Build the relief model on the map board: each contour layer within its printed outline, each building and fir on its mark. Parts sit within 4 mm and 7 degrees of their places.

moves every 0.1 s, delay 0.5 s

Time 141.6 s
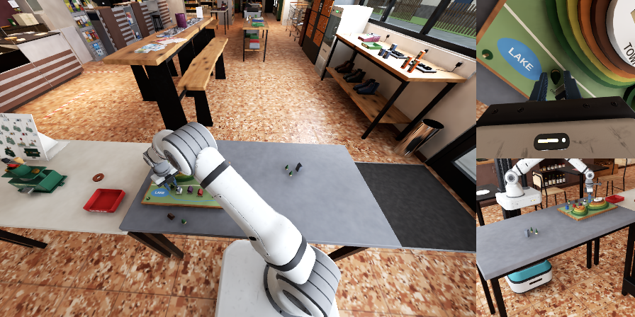C549 R417675357499600500565500576033e476562310

R531516444499500499500
R527517450
R520517463
R513514477
R506508490
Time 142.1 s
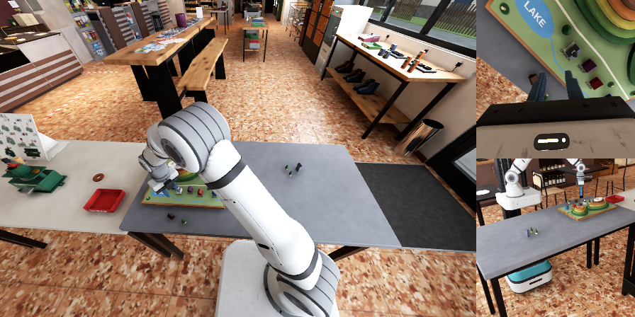C549 R428669336499600501565500576033e484545296

R502503497
hold
hold
R500504500
R501511500
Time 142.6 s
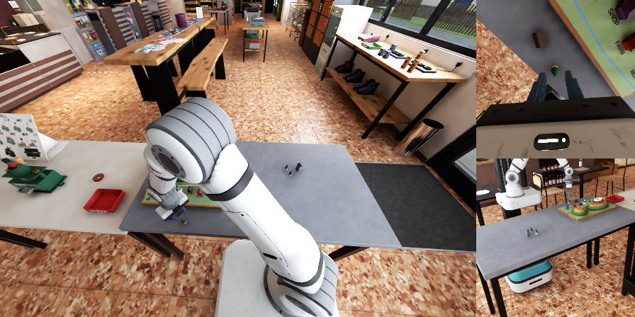C549 R439677316500600500565500576033e485542290

R501520500
R500526500
R500524500
R500517500500500500477
R500508500
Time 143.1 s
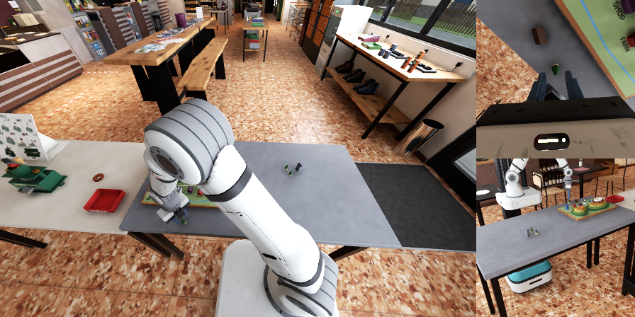C549 R439680316500600500565500576033e483543291

hold
hold
R500500500
hold
R500498500
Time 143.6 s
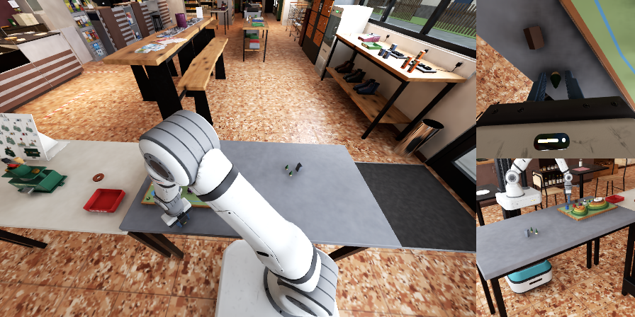C549 R439689316500600500565500576031e478549294

R498489501
R493479504
R477475513
R460477522
R447483529
R442486532
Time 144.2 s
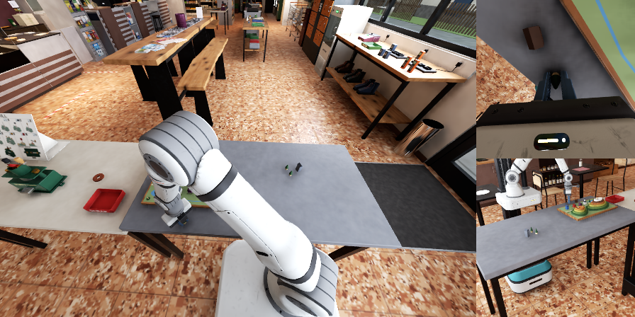C549 R439688316500600500565500576017e479548293

R440488533
R440489533
R442494532
R447500530
R461509522
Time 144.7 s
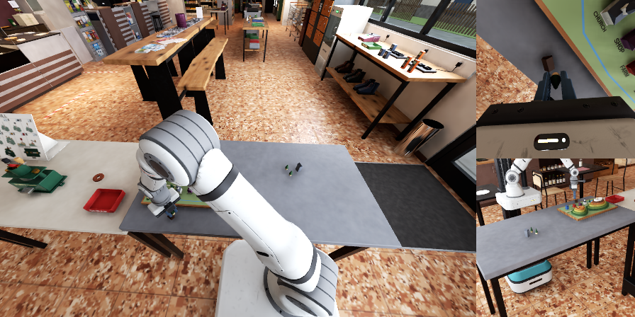C549 R419677327500600500565500576017e475552295

R476514513
R490510506
R497504502
hold
hold
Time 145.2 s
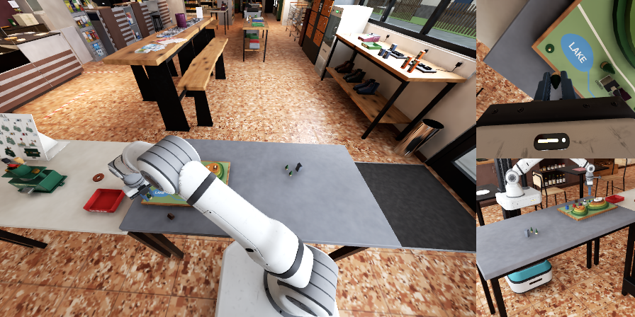C549 R393675342501600499565500576017e463574302

hold
R500502500
R500504500
R500506500
R500505500
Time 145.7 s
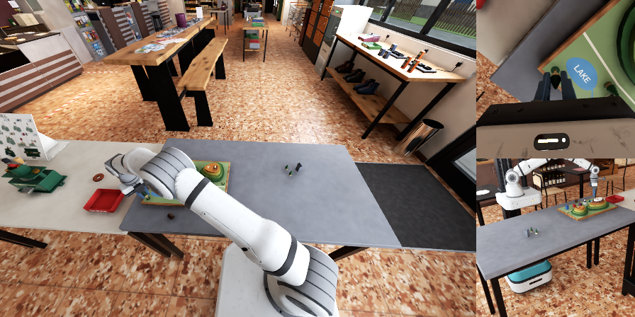C549 R389679344500600500565500576017e461578303

R500505500
R499506500
R499507500
R500506500
R500505500
R500507500
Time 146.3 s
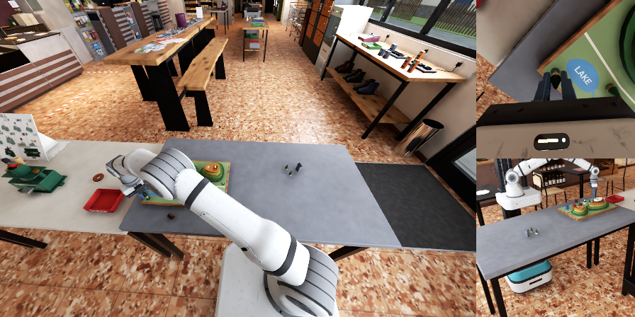C549 R389681344500600500565500576017e460579304

R500506500
R500504500
hold
hold
R500500500
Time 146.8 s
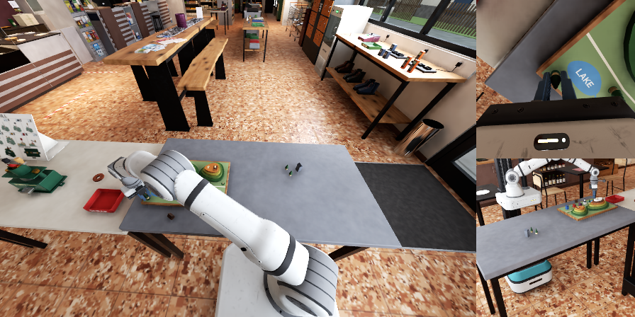C549 R389684344500600500565500576017e460581304

hold
hold
hold
R500500500500500500511
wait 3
R500499500
R500491500
R501480500500499500512
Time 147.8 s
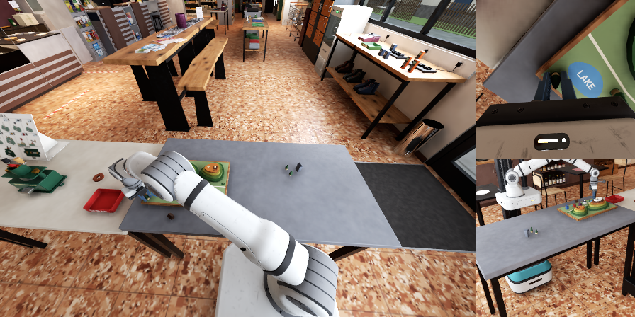C549 R388685344500600500565500576019e460582304

R505467497500494500500
R510462493500487500500
R517471488500475500500
R525486484500465500500
R529498482500460499500
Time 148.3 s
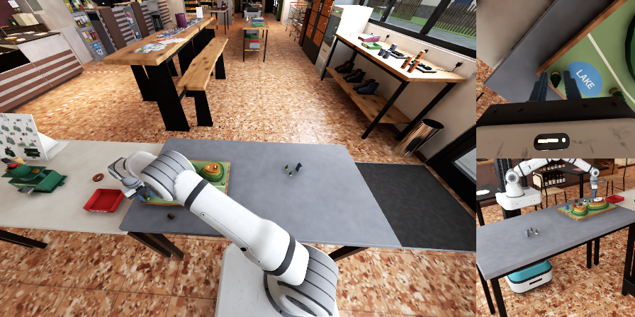C549 R389680344500600500564500577040e460580303

R529503481500459499500
R528507481500459500500
R528509481500459500500
R529510482501459500500
R529512481501459499500
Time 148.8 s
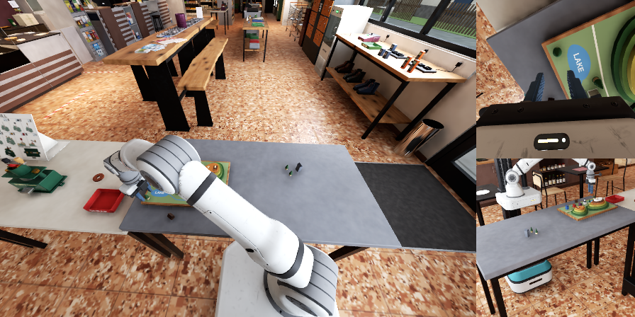C549 R398670338500600500523500597040e468563299

R528513482500460499500
R526513483500463499500
R521513487500471500500
R514512491500479500500
R507508496500489500500
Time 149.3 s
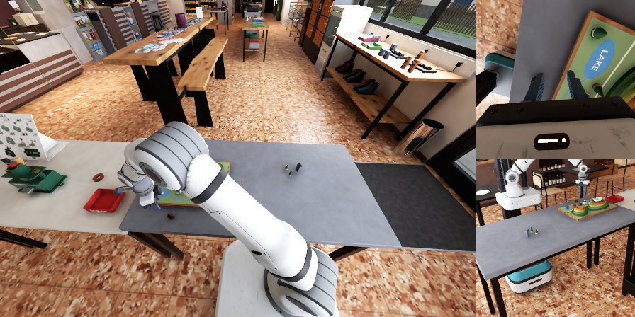C549 R414676327500600501445499584040e474554295

R503504499
hold
hold
R500505499
R501511498
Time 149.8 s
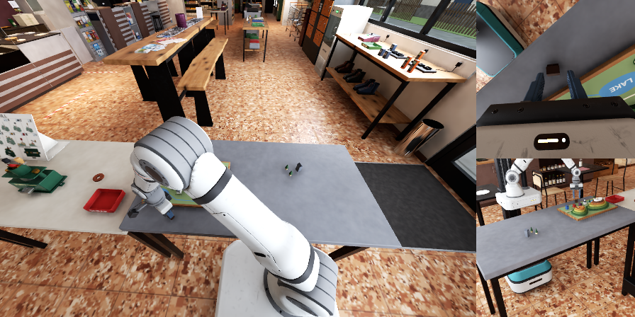C549 R422681322500600500417500556040e475551293

R501515498
R501515499
R500513500
R500509500500500500477
hold
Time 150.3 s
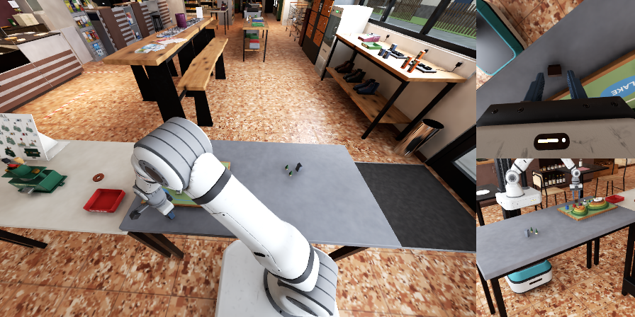C549 R423683322500600500417500556040e474553294

hold
R500500500
hold
hold
R500499500
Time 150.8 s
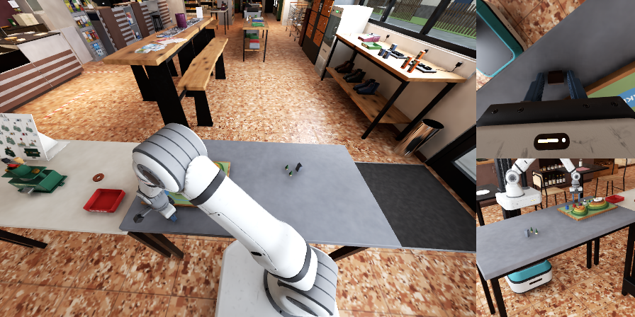C549 R423689322500600500417500556039e472556295

R501489501
R503478503500501500500
R510466513500506500500
R520461526500513500500
R529465539499519500500
R536476547499522500500
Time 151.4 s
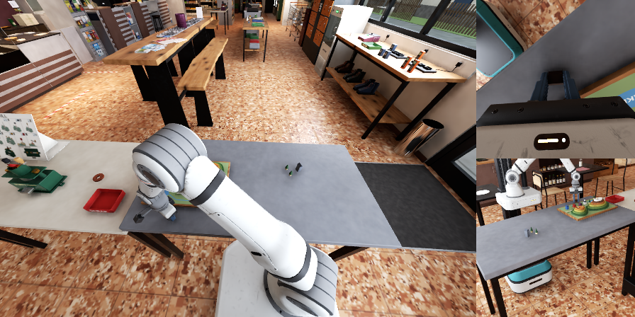C549 R423689322500600500417500556025e473555295

R539488552500524499500
R541493553501525499500
R540490552501525499500
R539485552500525500500
R539481552500525500500
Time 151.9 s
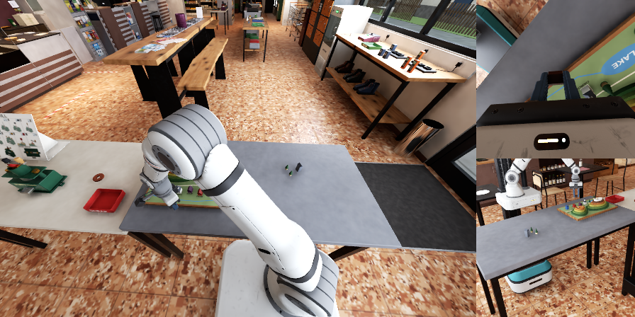C549 R432672334499600500431500572025e486545299

R539482551500524500500
R538488550501524499500
R535497546501522499500
R526508534500516500500
R516513521500510500500
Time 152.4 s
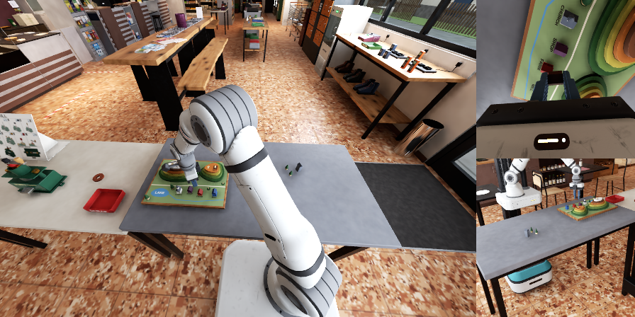C549 R455665363500600499473500596025e498544310

R507510509
hold
hold
R500500499
hold
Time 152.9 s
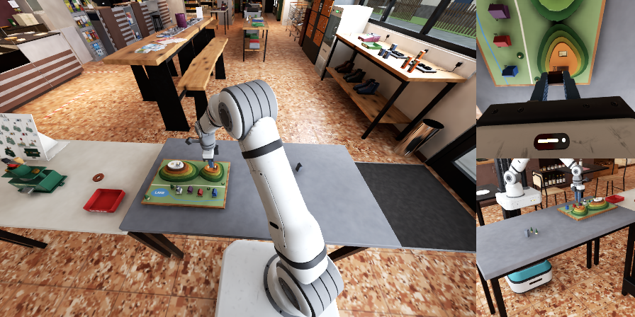C549 R470665383500600499505501600025e506548320

R499502500
R499505500
R499506500
R500506500
R500505500
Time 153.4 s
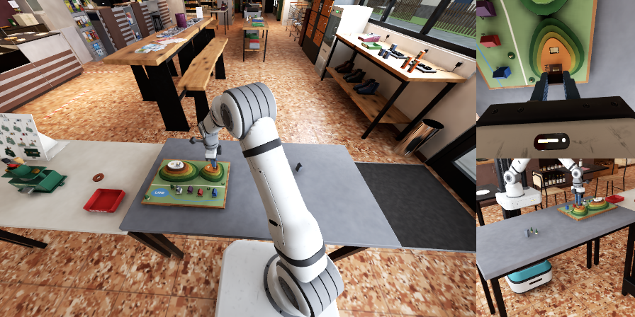C549 R471666384500600500506500600025e506548321

R500506500
R500506500
R500506500
R500505500
R500506500
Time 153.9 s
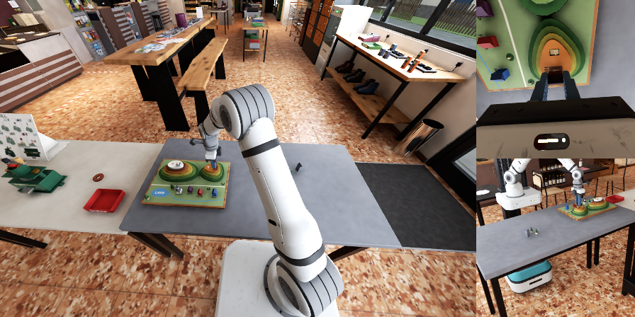C549 R470669384500600500506500600025e505550322

R500506500
hold
hold
R500500500500501500510
hold
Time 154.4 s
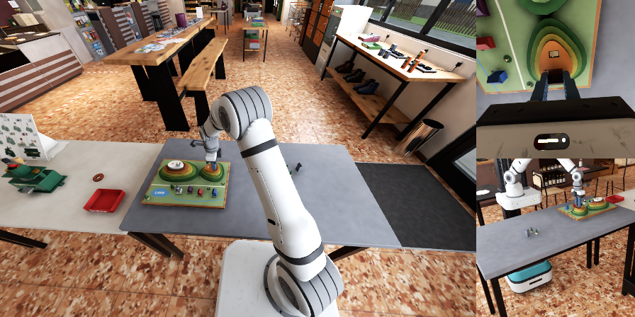C549 R470672384500600500506500600025e504551323

hold
hold
R500499500
R500490500
R502480500
R515472499500501500500
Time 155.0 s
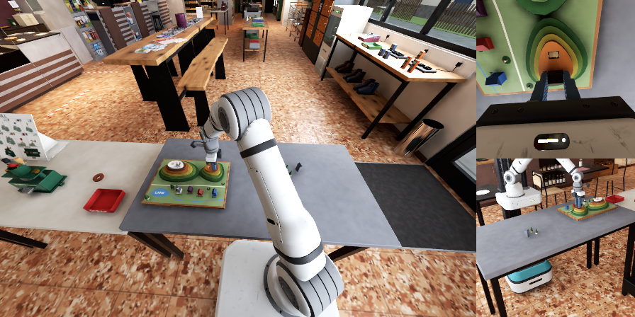C549 R470673384500600500507500600033e504552323

R533473499500503500497
R551481500500505500500
R562492500500506500500
R566502500500507499500
R566506500500507499500
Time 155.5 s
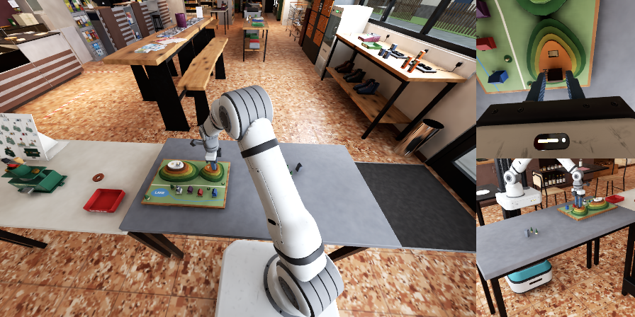C549 R472666384500600500508500600035e507548321

R565509499500507500500
R566510499500507500500
R566511500500507499500
R566511500500506499500
R565510500500506499500
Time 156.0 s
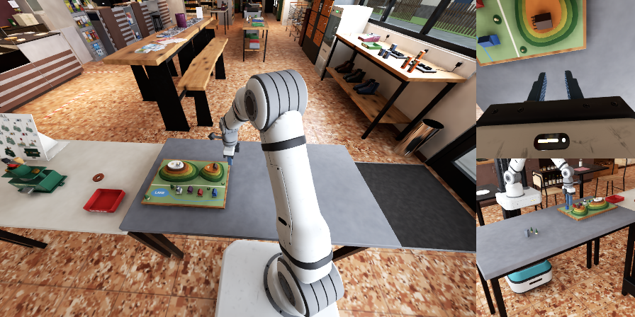C549 R499662383500600500517500599032e522540318

R566510499500507500500
R566510499500507500500
R566510499500507499500
R563511500500506499500
R558512500500506499500
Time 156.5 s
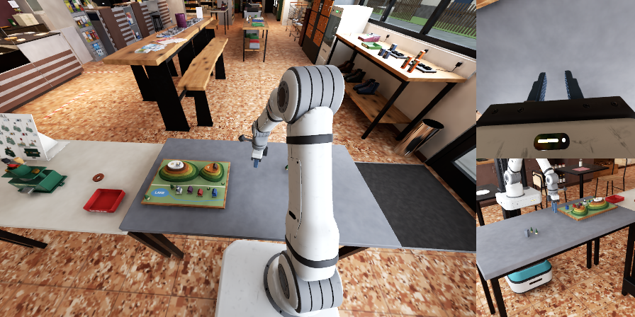C549 R536668383500600500530500596032e539540321

R545514500500505499500
R530513500500503499500
R514509500
hold
hold
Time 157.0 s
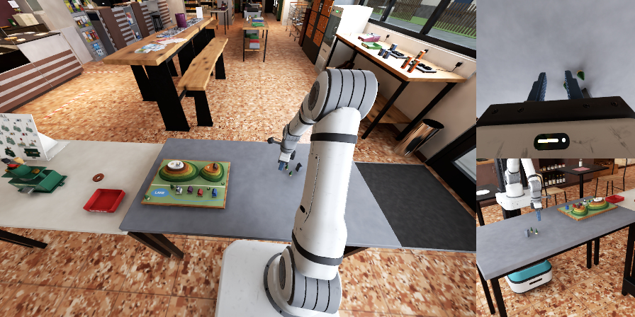C549 R569673382499600500541500591032e556544324

hold
hold
R499505500
R499511500
R499520500
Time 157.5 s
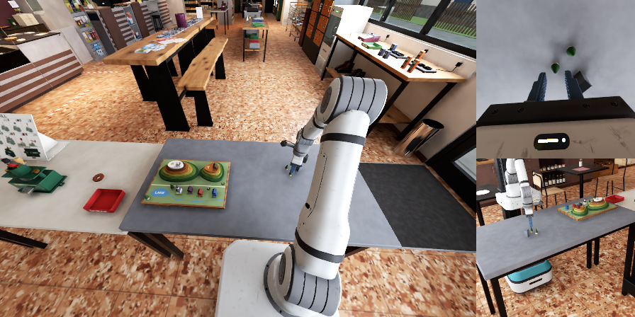C549 R577677383500600500543500590032e560547326

R500526500
R500525499
R500517500500500500478
R500508500
hold
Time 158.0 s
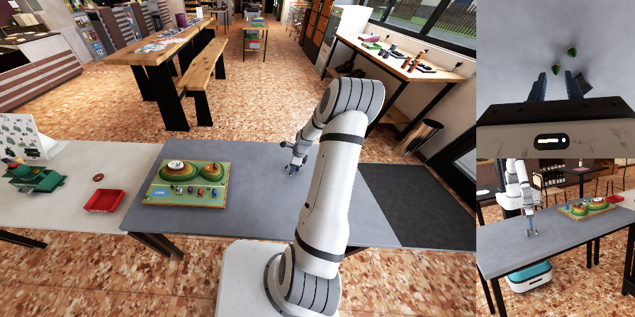C549 R576680383500600500543500590032e561549328

hold
hold
hold
R500498500
R499490499500500500492
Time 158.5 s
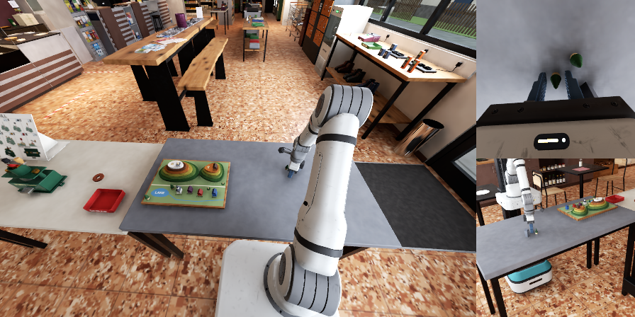C549 R576689383500600500543500590028e562554332

R494481498
R479475495501499500500
R461474492500498500500
R447480488500496500500
R440488487500496500500
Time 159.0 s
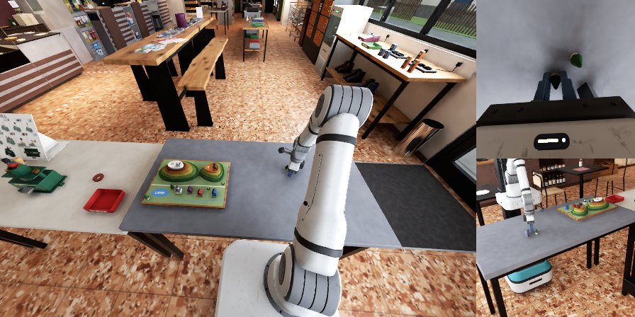C549 R576687382500600500543500590017e561553331

R438495486500496501500
R437498486499496501500
R437499485499496501500
R437498486500496501500
R437496486500496501500
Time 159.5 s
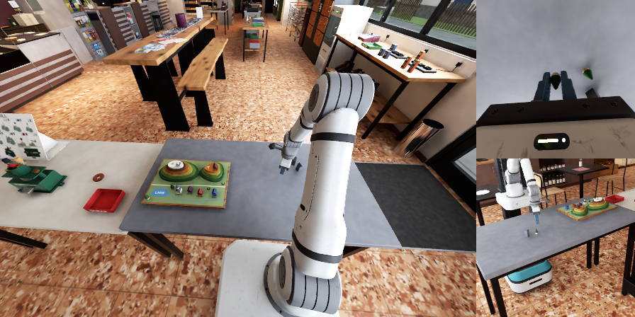C549 R556677378501600501539499592017e549543324

R437493486500495500500
R437492486500495500500
R438492486500496501500
R438493486500496501500
R437494486500496501500
